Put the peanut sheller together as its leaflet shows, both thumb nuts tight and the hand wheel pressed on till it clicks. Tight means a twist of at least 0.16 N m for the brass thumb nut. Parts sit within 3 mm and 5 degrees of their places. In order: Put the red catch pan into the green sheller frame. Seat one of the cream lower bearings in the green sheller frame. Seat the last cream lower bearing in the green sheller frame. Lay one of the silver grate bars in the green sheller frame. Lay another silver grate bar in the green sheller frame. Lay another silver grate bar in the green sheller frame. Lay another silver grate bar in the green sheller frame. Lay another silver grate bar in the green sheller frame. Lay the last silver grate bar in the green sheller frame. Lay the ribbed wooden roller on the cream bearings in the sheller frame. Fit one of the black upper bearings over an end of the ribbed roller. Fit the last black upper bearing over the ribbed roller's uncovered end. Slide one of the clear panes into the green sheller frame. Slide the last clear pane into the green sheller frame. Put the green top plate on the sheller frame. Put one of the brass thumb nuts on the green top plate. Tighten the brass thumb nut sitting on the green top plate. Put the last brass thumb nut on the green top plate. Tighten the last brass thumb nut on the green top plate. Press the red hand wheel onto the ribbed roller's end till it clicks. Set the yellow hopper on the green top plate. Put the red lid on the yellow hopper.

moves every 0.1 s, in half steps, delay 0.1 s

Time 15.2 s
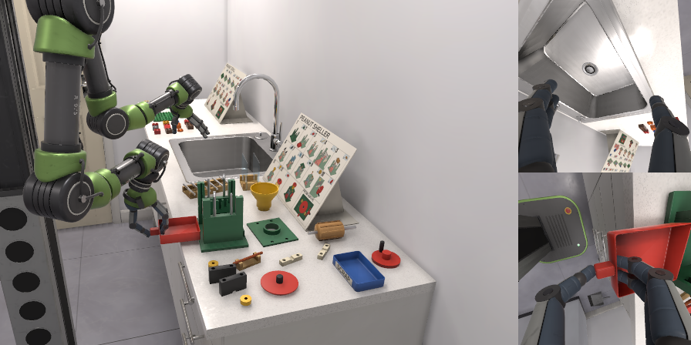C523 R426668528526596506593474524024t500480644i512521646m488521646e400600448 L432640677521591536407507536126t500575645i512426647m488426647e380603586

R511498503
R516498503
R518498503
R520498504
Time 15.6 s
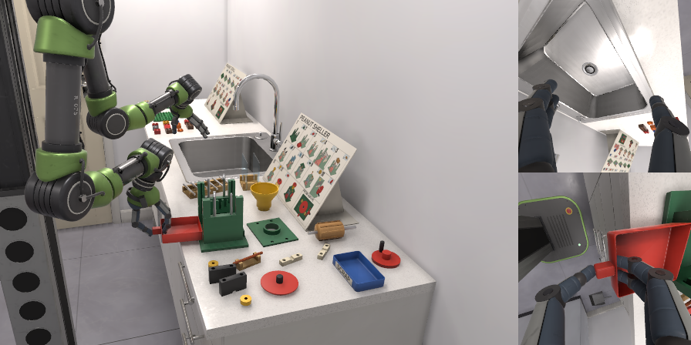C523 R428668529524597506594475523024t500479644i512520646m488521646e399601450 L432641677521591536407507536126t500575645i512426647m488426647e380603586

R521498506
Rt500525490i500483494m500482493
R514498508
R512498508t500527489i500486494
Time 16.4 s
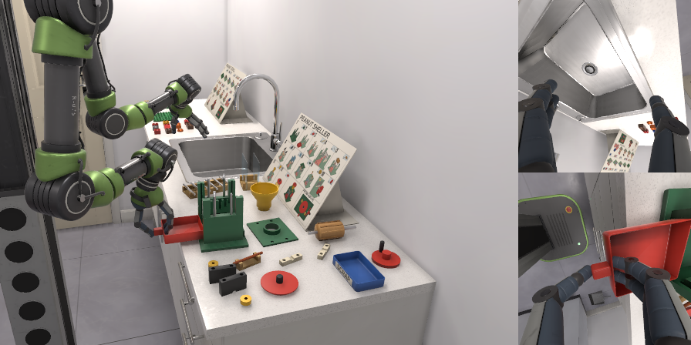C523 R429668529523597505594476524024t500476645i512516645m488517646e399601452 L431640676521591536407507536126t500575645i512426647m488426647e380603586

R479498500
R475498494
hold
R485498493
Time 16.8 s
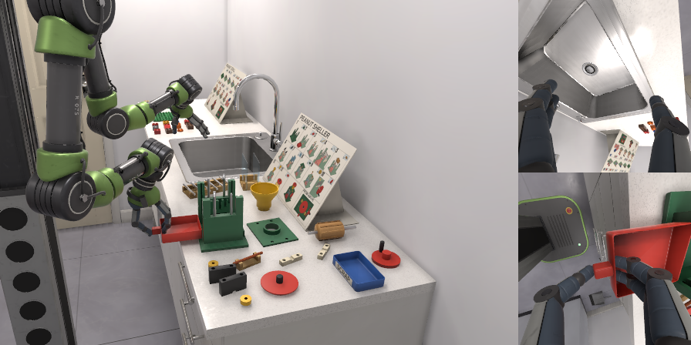C523 R426668529524597506594475524024t500478644i512519646m488519646e400601449 L432641677521591536407507536126t500575645i512426647m488426647e380603586

R493498496
hold
hold
hold
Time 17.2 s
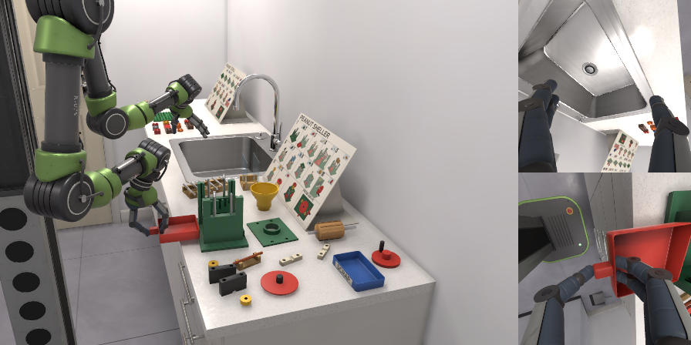C523 R426668529525597506594475523024t500478644i512519646m488519646e400600449 L432640677521591536407507536126t500575645i512426647m488426647e380603586

hold
R500500500499502502500
R504498501498502506500
R508498502
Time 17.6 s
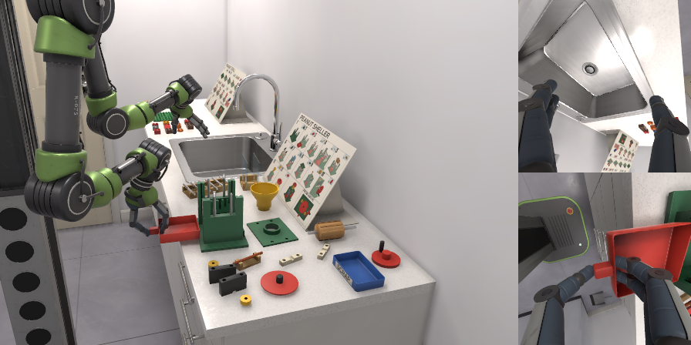C523 R426668529523597505594476523024t500478644i512519646m488519646e400601449 L432641677521591536407507536126t500575645i512426647m488426647e380603586

R511498503
R515500505
R518500503
R520500504
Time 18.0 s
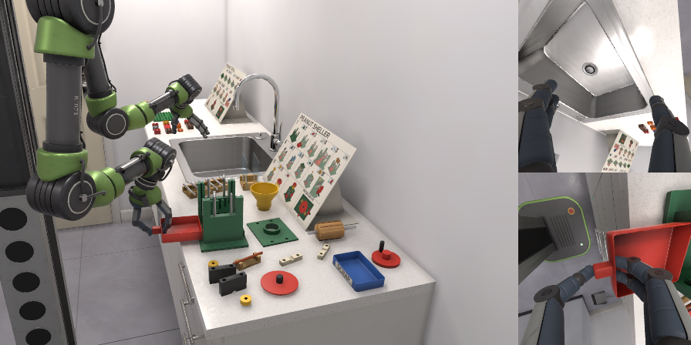C523 R428668530521598505595478523024t500478644i512519645m488519646e399601452 L432641677521591536407507536126t500575645i512426647m488426647e380603586

R520498504
R517498505
hold
hold
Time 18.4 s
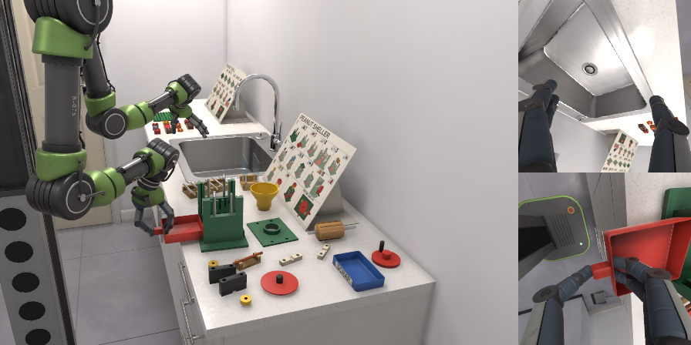C523 R429668529521598504595478524024t500476645i512517645m488518646e399601453 L431640676521591536407507536126t500575645i512426647m488426647e380603586

Ri500487496
hold
hold
R498498506
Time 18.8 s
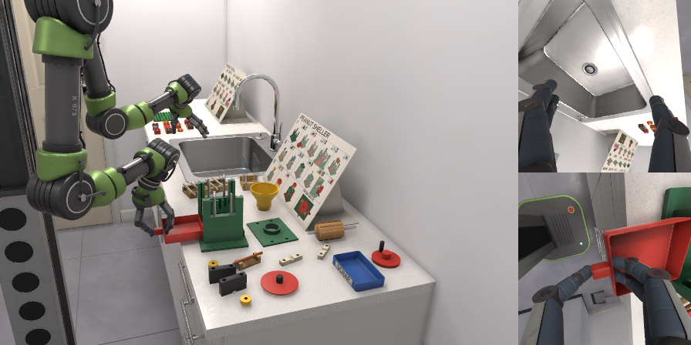C523 R429668529521598504595479524024t500476645i512516645m488517646e399602453 L431640677521591536407507536126t500575645i512426647m488426647e380603586

R489498503
R480498498
R475498494t500528488
R479498494
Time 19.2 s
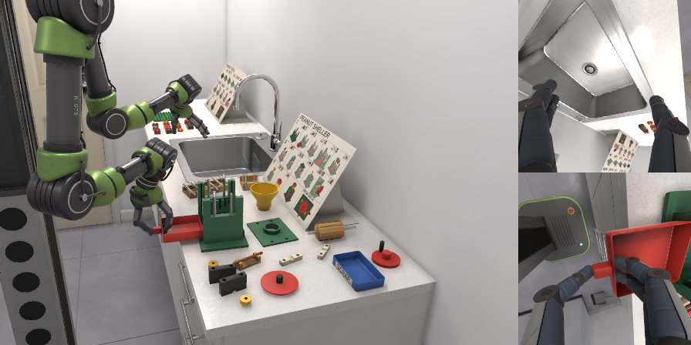C523 R427668530522597505595478523024t500478644i512519646m488519646e400601451 L432641677521591536407507536126t500575645i512426647m488426647e380603586

Rt500526489i500483493
R493498496
hold
hold
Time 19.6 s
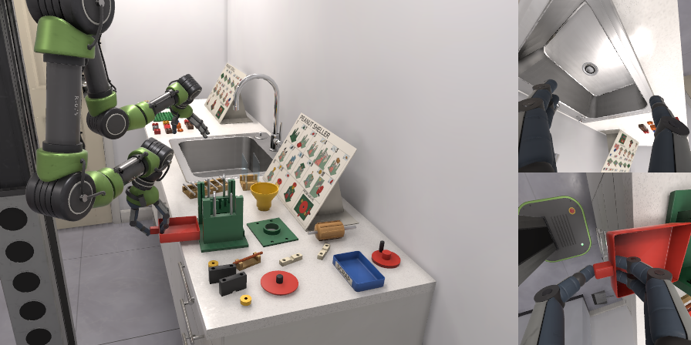C523 R426668529522597505595477523024t500479644i512519646m488520646e400601450 L432640677521591536407507536126t500575645i512426647m488426647e380603586

hold
R502498499502502501500
R506500500
R510500501
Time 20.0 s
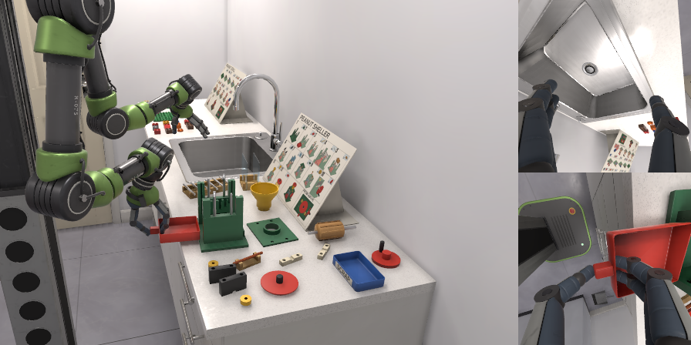C523 R426668529522597505595478522024t500479644i512519646m488520646e400601450 L432641677521591536407507536126t500575645i512426647m488426647e380603586

R512500502
R516498503
R518498503500500500500
R518498503
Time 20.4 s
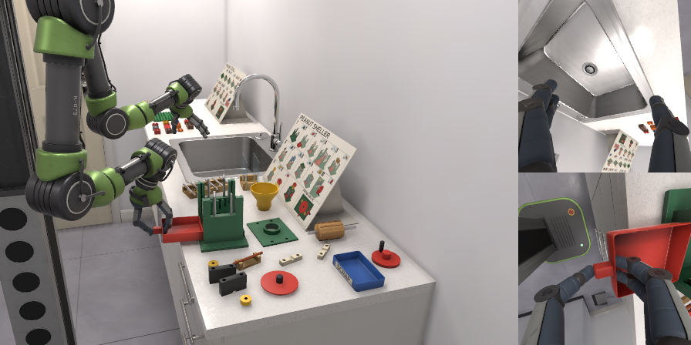C523 R429668530521598506595478522024t500479644i512519646m488520646e399601452 L432640677521591536407507536126t500575645i512426647m488426647e380603586

R518500503
R512500502
hold
hold
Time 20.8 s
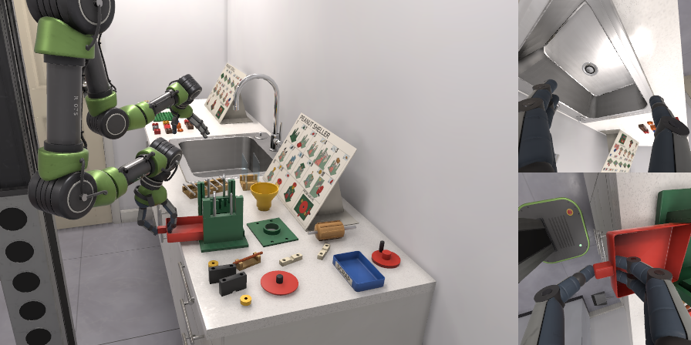C523 R431668530521598505595478522024t500479644i512519646m488520646e399602453 L432641677521591536407507536126t500575645i512426647m488426647e380603586

hold
R520498504
R543498509
R564500515
R572500518
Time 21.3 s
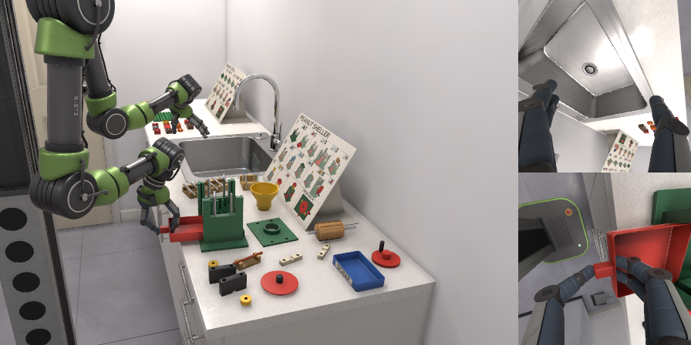C523 R436668531521598506595478522024t500479644i512519646m488520646e400602458 L432640677521591536407507536126t500575645i512426647m488426647e380603586

R578500519
R578498519
R568498516
R557498513
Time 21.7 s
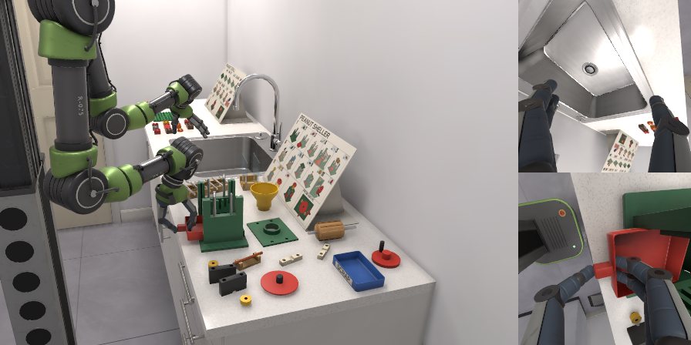C523 R448668535521598505595478522024t500479644i512519646m488520646e404604466 L432641677521591536407507536126t500575645i512426647m488426647e380603586

R541500510
R529500507
R517500505
hold
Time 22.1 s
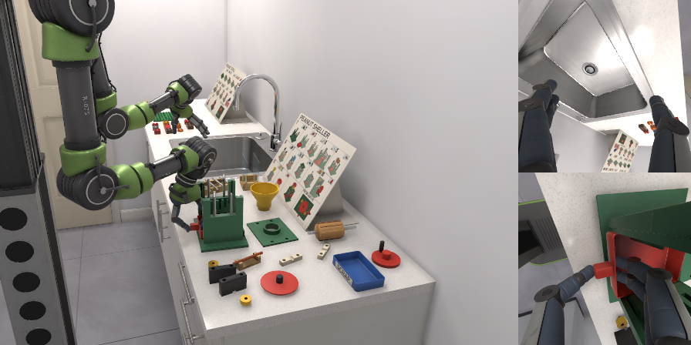C523 R455668536521598505595478522024t500479644i512519646m488520646e406604470 L432640677521591536407507536126t500575645i512426647m488426647e380603586

hold
hold
Rt500519493i500486495m500485495
Rt500507498i500495498m500495498
Rt500499500i500501500m500501500
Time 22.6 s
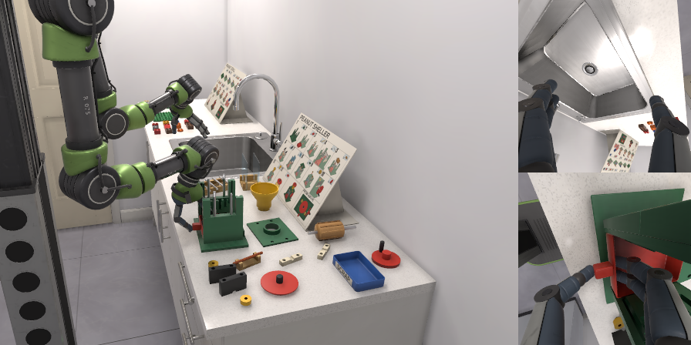C523 R456668537521598505595478522026t500477645i512520646m488521646e407604471 L432640677521591536407507536126t500575645i512426647m488426647e380603586

R498500499t500498500i500502500m500502500
Rt500497500i500503500m500503500
R498498499t500497500i500504500m500504500
R496492499502502494500t500495500i500506500m500506500
R497484497503502489500t500497500i500505500
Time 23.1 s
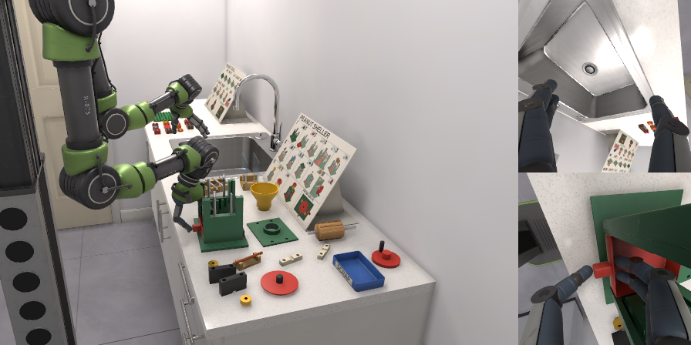C523 R456668537522597506595477522035t500473645i512524646m488525646e406604471 L432641677521591536407507536126t500575645i512426647m488426647e380603586

R495476496505500483500i500504500
R497470497504500478500
R497472497504500478500t500499501
R497472497503500482500m500501501
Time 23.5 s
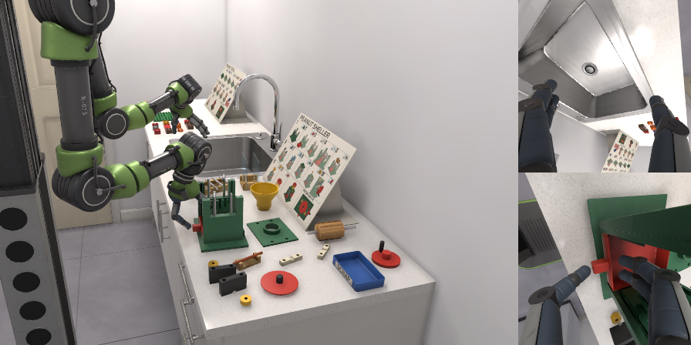C523 R456664537532594508592467521040t500471645i512528646m488528646e403604466 L432640677521591536407507536126t500575645i512426647m488426647e380603586

R495470496503500489500
R492464498
R494472498
R495484496
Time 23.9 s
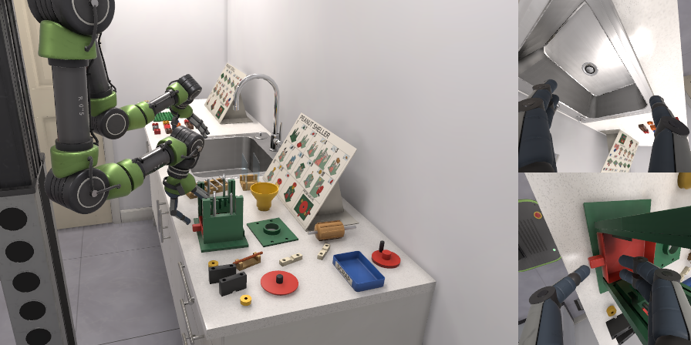C523 R455659537537592509590462520041t500470646i512528646m488529647e402603464 L432641677521591536407507536126t500575645i512426647m488426647e380603586

hold
hold
hold
R501460496507506492500t500505500i500497501m500495500
R508422494518512482500i500496501m500494500
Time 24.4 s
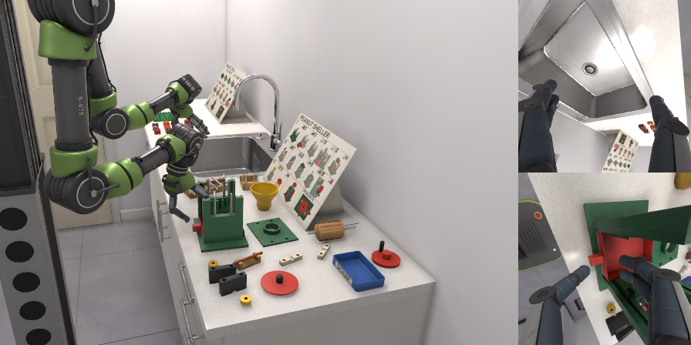C523 R455658536537592509590462520041t500470646i512528646m488529647e402603463 L432641677521591536407507536126t500575645i512426647m488426647e380603586

R524384484528520475500t500506500i500495501m500494500
R542372473540526472500t500502500i500498500m500499500
R571378459548534473500t500508498i500494498m500494498
R597398448551540478500t500501499i500498499m500498499
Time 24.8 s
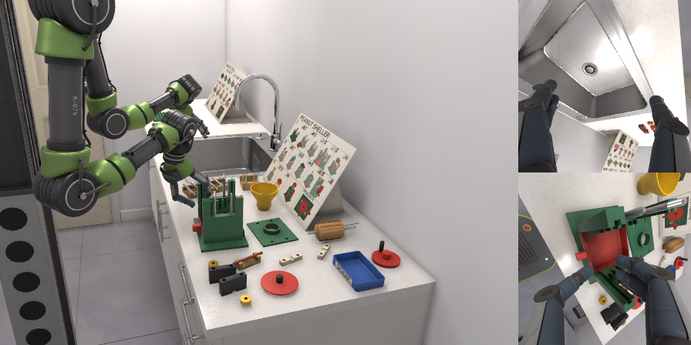C523 R459643535548586517587450506031t500476646i512524647m488523647e397602458 L432641677521591536407507536126t500575645i512426647m488426647e380603586

R623430439549546490500t500507497i500493498m500494498
R639462435546548501500t500498501i500500501m500501501
R648492432540548514500m500501501
R649514430533548523500i500502501
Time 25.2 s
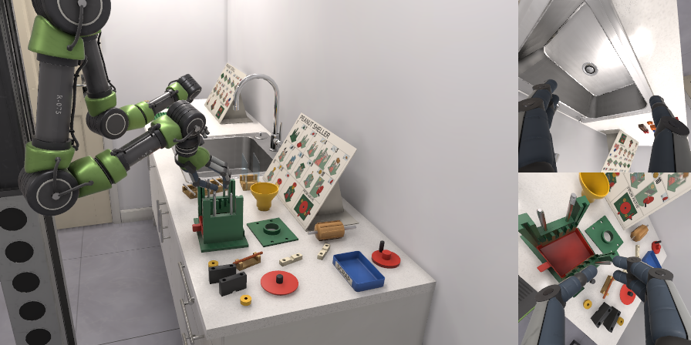C523 R480629525559576527580449467023t500480644i512520646m488520646e391602464 L431640677521591536407507536126t500575645i512426647m488426647e380603586

R646534431525548535500
R642548432518548545500
R638562437507550554500
R631574441497552564500
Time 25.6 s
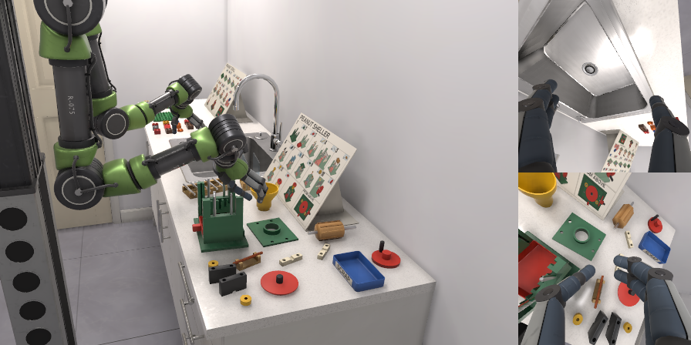C523 R504635514550584523575472440026t500478646i512521647m488521647e411604474 L432641677521591536407507536126t500575645i512426647m488426647e380603586

R611582452485552571500
R589586462478550573500
R558582476476540560500
R531578486478528544500
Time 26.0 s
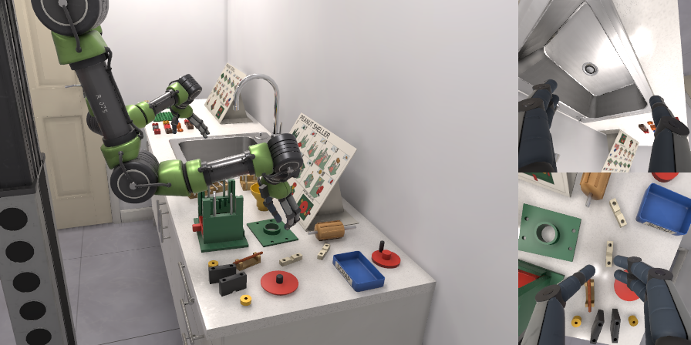C523 R522650506517598506561494421026t500478646i512521647m488521647e440598477 L432640677521591536407507536126t500575645i512426647m488426647e380603586

R510576495486514525500
R499570498
R496550499
R496526499500500500500
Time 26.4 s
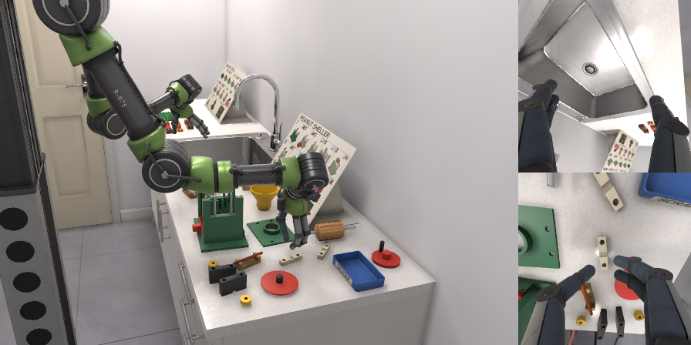C523 R524661505502600497554497416026t500478646i512521647m488521647e447595479 L432640677521591536407507536126t500575645i512426647m488426647e380603586

hold
hold
hold
hold
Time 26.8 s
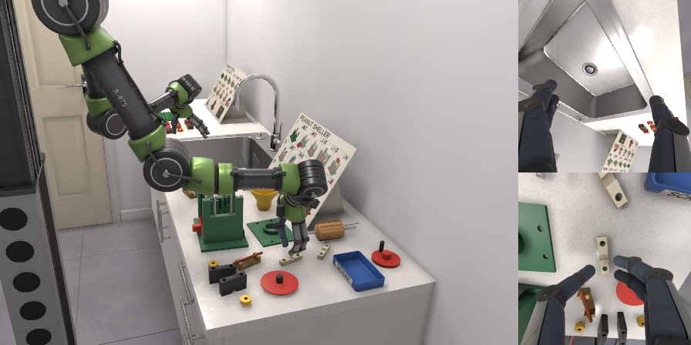C523 R524664505502600497554497416026t500478646i512521647m488521647e448595479 L432640677521591536407507536126t500575645i512426647m488426647e380603586

R498498499
hold
R498498501
hold
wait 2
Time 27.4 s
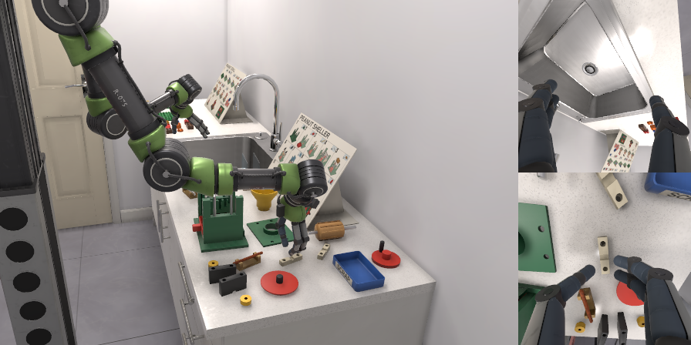C523 R524664506502600497554497416026t500478646i512521647m488521647e448595479 L432640677521591536407507536126t500575645i512426647m488426647e380603586

R499520498500502500500
R497540497
R497552497
R497548497
